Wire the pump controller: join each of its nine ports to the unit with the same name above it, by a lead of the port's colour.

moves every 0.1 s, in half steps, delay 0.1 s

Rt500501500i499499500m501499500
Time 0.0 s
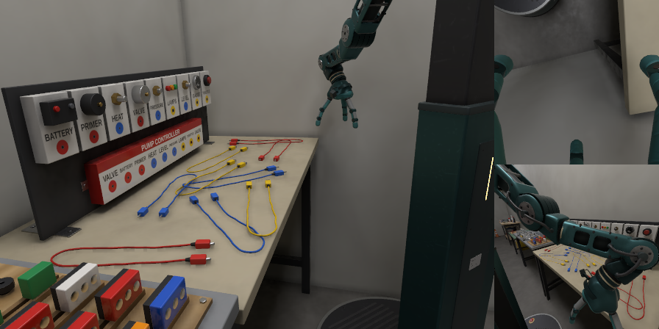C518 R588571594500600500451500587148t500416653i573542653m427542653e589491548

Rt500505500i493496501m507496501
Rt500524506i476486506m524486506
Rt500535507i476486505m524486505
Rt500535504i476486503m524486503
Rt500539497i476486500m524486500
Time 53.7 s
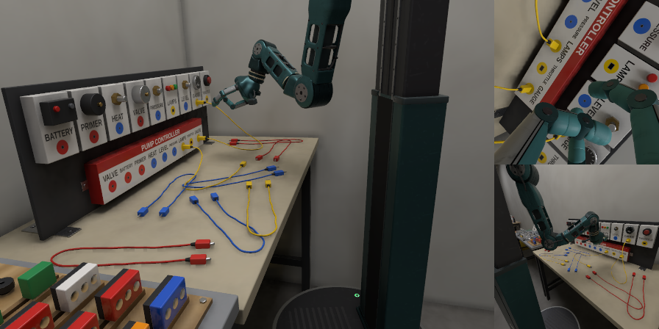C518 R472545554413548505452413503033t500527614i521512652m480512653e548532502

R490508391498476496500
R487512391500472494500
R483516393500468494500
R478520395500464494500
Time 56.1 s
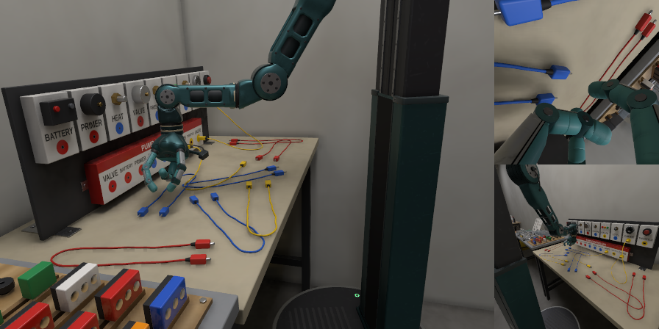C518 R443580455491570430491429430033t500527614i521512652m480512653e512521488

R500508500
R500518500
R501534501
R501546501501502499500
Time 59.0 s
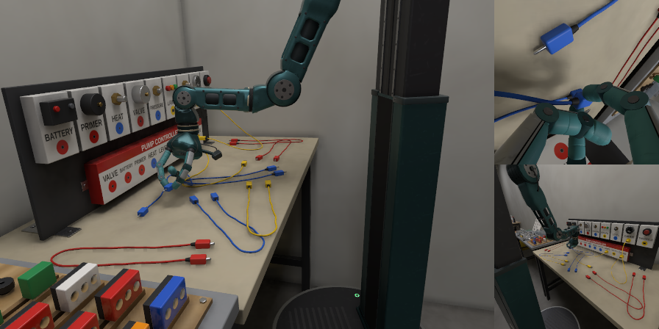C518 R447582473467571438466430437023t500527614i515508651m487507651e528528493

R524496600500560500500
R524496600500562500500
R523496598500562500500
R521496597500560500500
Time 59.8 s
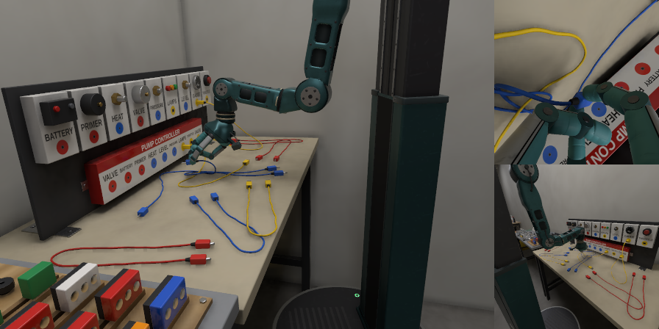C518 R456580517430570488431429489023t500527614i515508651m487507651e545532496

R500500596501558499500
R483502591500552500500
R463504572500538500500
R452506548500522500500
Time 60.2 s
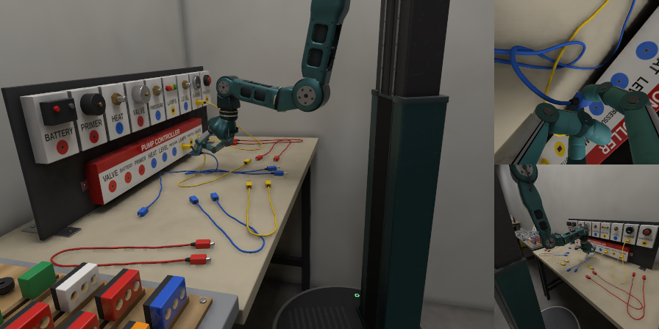C518 R455580537431571516431429517023t500527614i515508651m487507651e539531500

R456504527
R469502512
R486500503
R497500500
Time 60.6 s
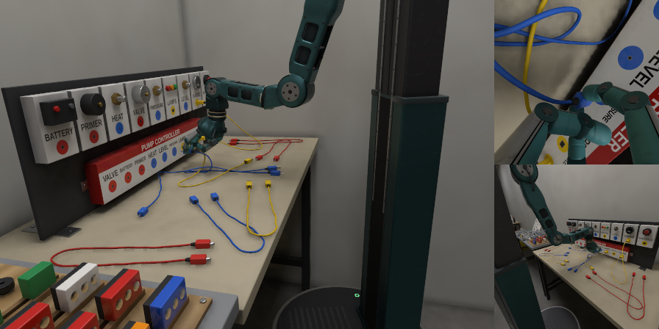C518 R447581543432571520432429521023t500527614i515508651m487507651e532529503

hold
hold
hold
R496500502503496503500
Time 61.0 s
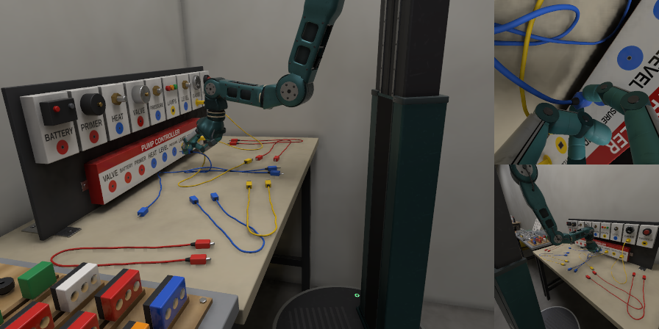C518 R447581543432571520433429521023t500527614i515508651m487507651e532529503

R492502503504492504500
R487502505
R483500506
R482500505
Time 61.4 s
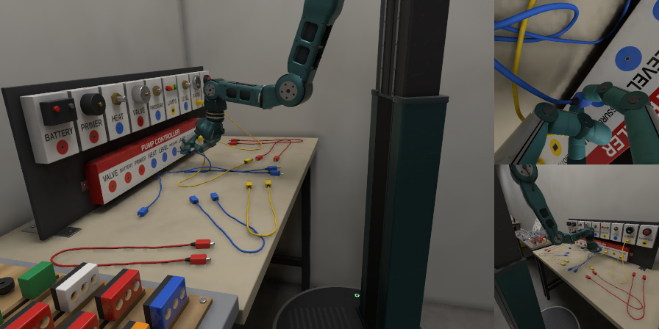C518 R444581544430569519433428517023t500527614i515508651m487507651e530528504

R482500505
R486500503
R492500503
hold
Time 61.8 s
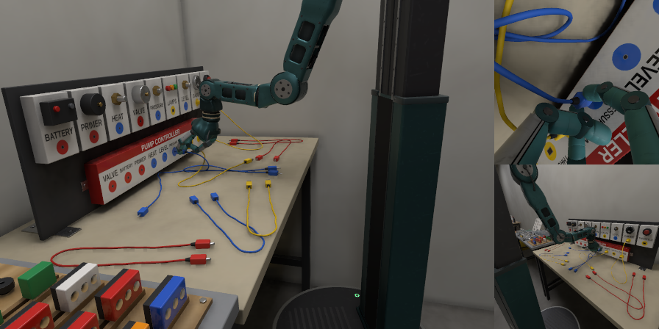C518 R441581544430569519433428517023t500527614i515509651m488507650e528527505

R496498502
hold
hold
R485500505
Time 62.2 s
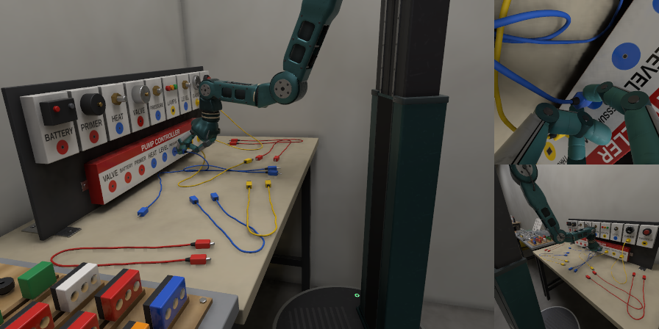C518 R441581544430569519433428517023t500527614i515509651m488507650e528527506

R472500509
R465498511
R464498510
R466498510
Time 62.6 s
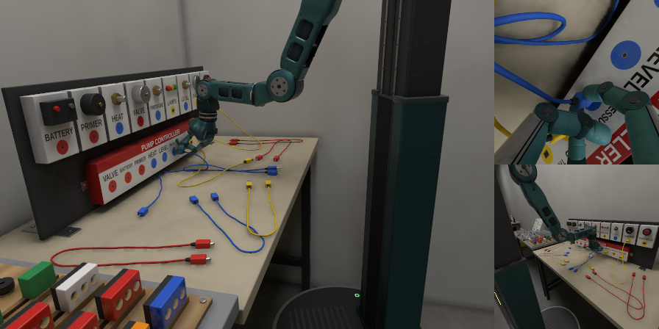C518 R438581546431570519432428518022t500527614i515508650m488507650e524525507

hold
hold
R473496505
hold
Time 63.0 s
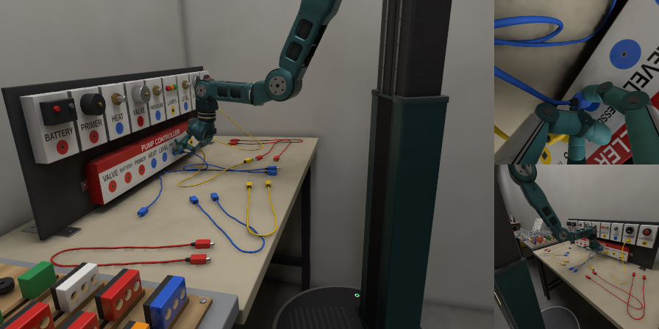C518 R438581546431570519432429518022t500527614i514508650m487507650e523525508

R482496505
R490496502
R499498499
R504498496
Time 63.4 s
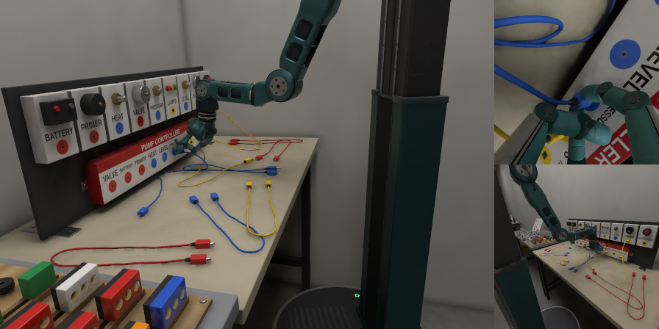C518 R438581545430569519433428518023t500527614i514508650m487507650e525526507

R504498496
hold
R503498497
hold
Ri495497496m505497496
Ri510506499m491505498
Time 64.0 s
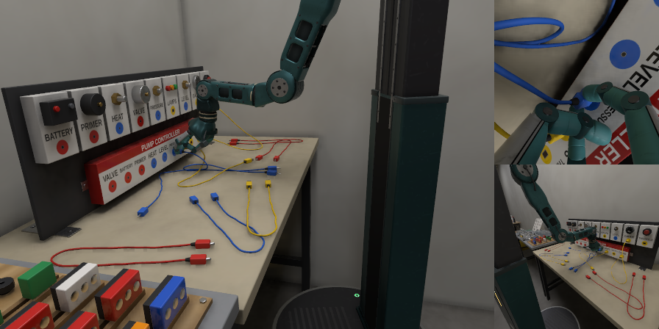C518 R439581545430569519433428517023t500527614i515509651m487508650e526526506

Ri509505498m491505498
Ri509505498m491505498
Ri503502501m494504501
Ri499499503m499500503
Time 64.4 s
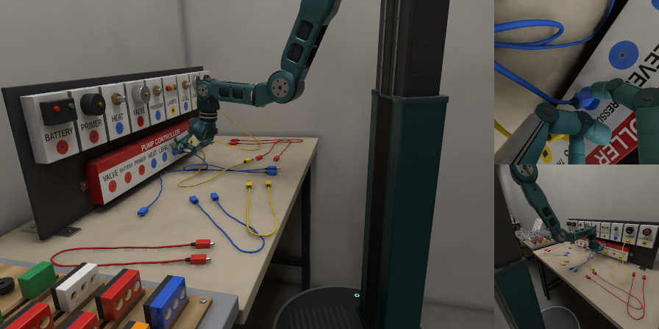C518 R439581545430569519433428517038t500527614i524514649m477513648e526526506

Ri497498503m502499504
Ri497498502
hold
hold
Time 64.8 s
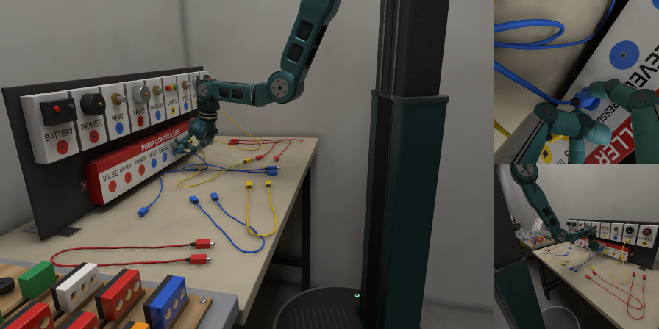C518 R439581545430569519433428517034t500527614i521512652m479512652e526526506

Rm501499500
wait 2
R513492495
R529484492500502500500
R551476487500514500500
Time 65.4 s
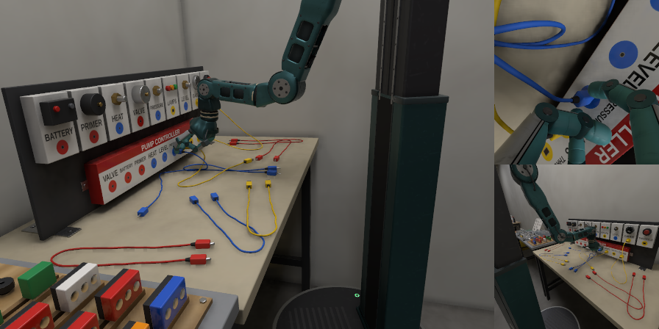C518 R442579544430569519433428518033t500527614i521512652m480512652e529527505

R565470487500530500500
R555478491500548500500
R538488500500560500500
R524496506500564500500
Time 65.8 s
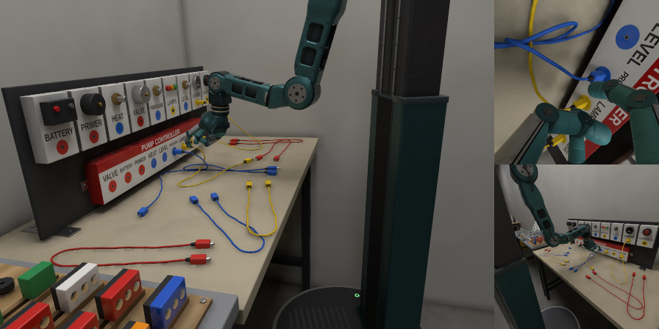C518 R453575543440569540442428538033t500527614i521512652m480512652e537530499

R520500508499564501500
R522500509499564501500
R530500509499564499500
R536498506499564499500
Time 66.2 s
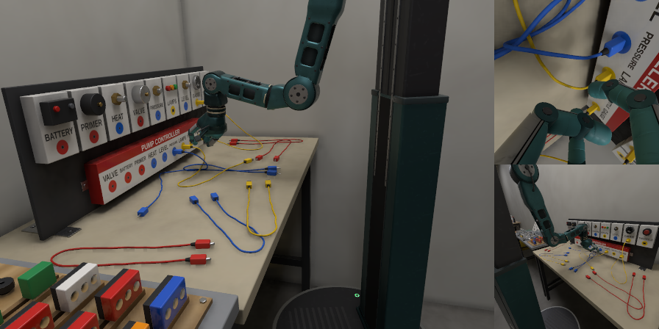C518 R459575546465569563466428560033t500527614i521512652m480512652e535530498

R541498506500564500500
R547500506500564500500
R554500504499566501500
R558498502499566501500
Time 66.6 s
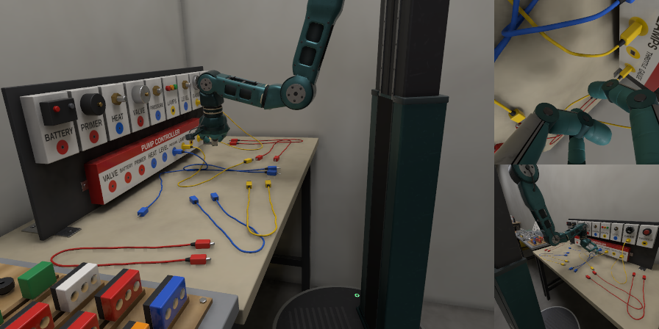C518 R470575547497570572498428570033t500527614i521512652m480512652e534530498

R564498502499564501500
R568500504500564500500
R569504505499562499500
R560514504499556499500
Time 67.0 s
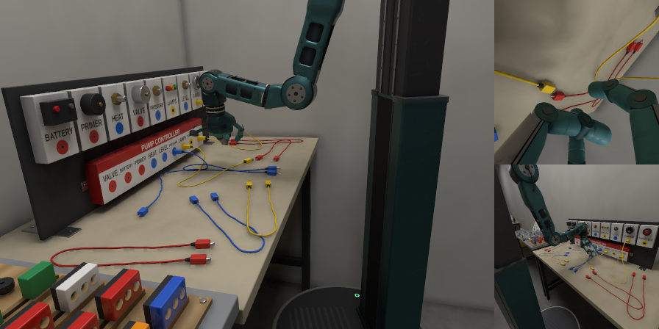C518 R485575548530570565530429564033t500527614i521512652m480512652e535530499

R550522503500546500500
R531526502500528500500
R516526501500512500500
R503516500
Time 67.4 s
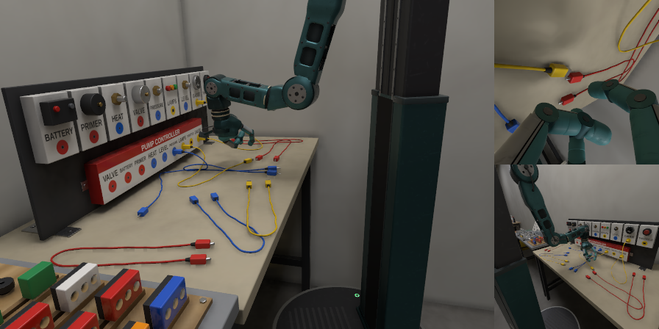C518 R493580548544570556543429555033t500527614i521512652m480512652e536530499

hold
hold
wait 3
R500508500
R500518500
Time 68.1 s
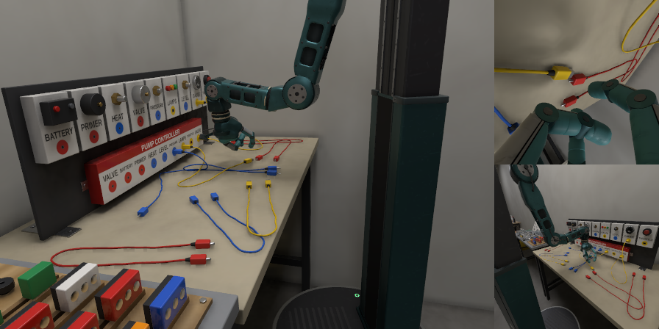C518 R493581548544570556543429555033t500527614i521512652m480512652e536530499

R501534501
R501546501499498501500
R501548501
R500540500
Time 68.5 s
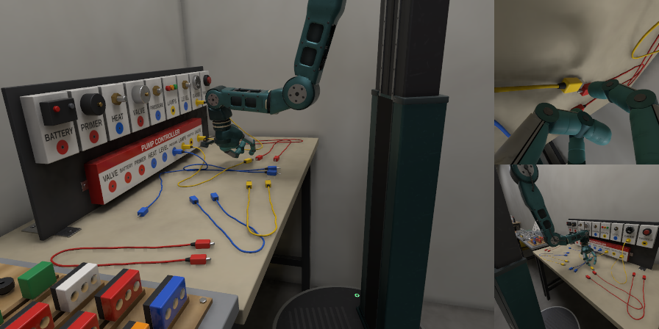C518 R493590548543571556543429556033t500527614i521512652m480512652e536530499

R500528500
R500518500500498500500
R500510500
hold
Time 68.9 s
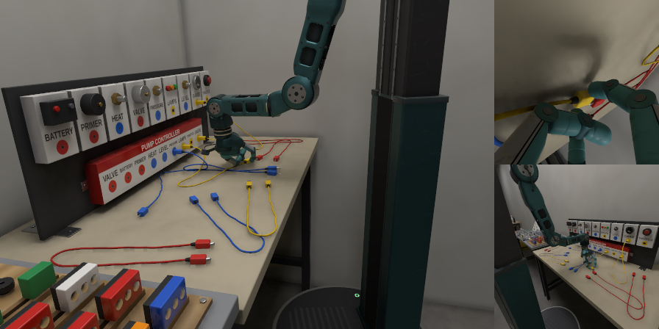C518 R493594548543571556543429556033t500527614i521512652m480512652e536530500

hold
hold
Ri496498500m503498500
Ri485491495m515491495
Ri482490492m517490492
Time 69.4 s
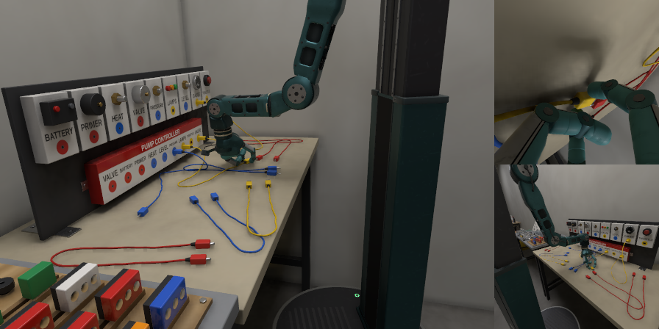C518 R493594548543571556543429556026t500527614i516509651m484509651e536530500

Ri482490491m518490491
Ri481489487m519489487
hold
hold
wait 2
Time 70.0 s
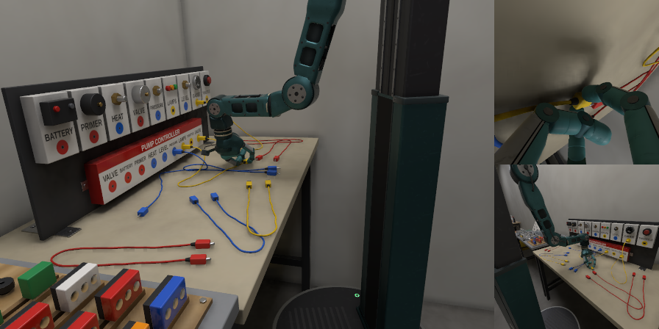C518 R493594548543571556543429556023t500527614i514508650m486508650e536530500

R500494500
R500482500e501482499
R500466500e501464499
R500454500e500456500
R500450500e501458499
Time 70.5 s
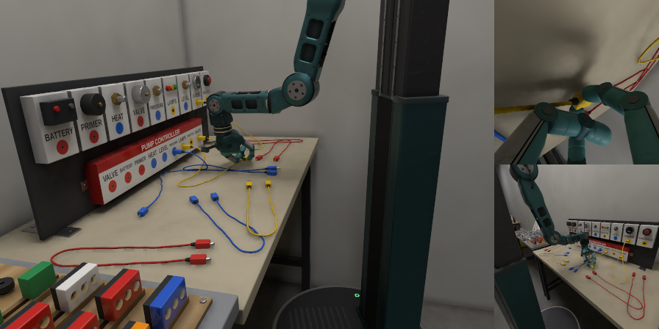C518 R493589548543571556543429556023t500527614i514508650m486508650e536524499

R500454500e501460499
R500466500e500460500
R500484500e499472501
hold
